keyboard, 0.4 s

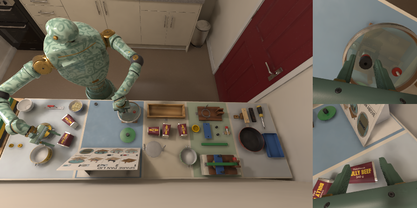R -597 998 191, 68 71 -20, -27 -1 -96, 60. L -194 1060 426, -1 100 0, 98 1 20, 39. Base. Camera 1139, 5 91 42, 100 -5 0

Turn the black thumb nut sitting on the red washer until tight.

L> r1 q46
